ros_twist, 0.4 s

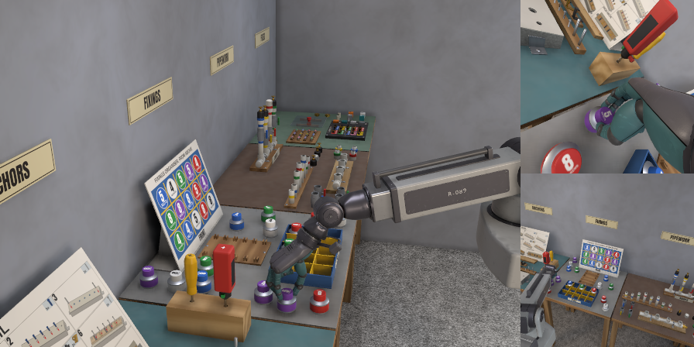R 617 210 854, 0 -1 -100, 88 48 -1, 25, tips 15 27 122, 23 68 123, 6 67 123, -8 30 73, -16 31 63. Base. Camera 428 1379 1639, 20 -91 -36, -98 -21 -1

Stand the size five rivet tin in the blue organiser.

twist: {linear: {x: 0.000, y: -0.013, z: 0.126}, angular: {x: 0.00, y: 0.00, z: 0.00}}
gripper: {position: 0.011}
thumb: {thumb_x: -0.001, thumb_y: 0.006, thumb_z: -0.001}
index: {index_x: 0.001, index_y: -0.003, index_z: 0.000}
middle: {middle_x: 0.000, middle_y: -0.003, middle_z: -0.001}
ring: {ring_x: 0.001, ring_y: -0.004, ring_z: -0.013}
little: {little_x: -0.001, little_y: 0.002, little_z: -0.009}
cmd_vel: {linear: {x: 0.000, y: 0.000}, angular: {z: 0.000}}
